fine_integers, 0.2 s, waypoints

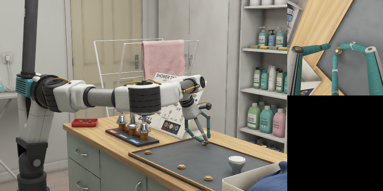R 648 -388 917, 52 0 -85, -85 1 -52, 28, tips 0 -20 200, 18 10 199, -18 10 199. Base. Camera -575 -1607 1430, 58 79 -18, 81 -59 -1
64779,-38831,91738,-19059,19197,-5347,2821,0,-2035,19983,1778,1023,19947,-1802,1009,19939,0,0,0

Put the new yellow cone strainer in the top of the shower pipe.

64758,-38755,92021,-20378,20484,-3506,2828,0,-1995,19975,1736,1032,19945,-1777,1002,19940,13,2,0
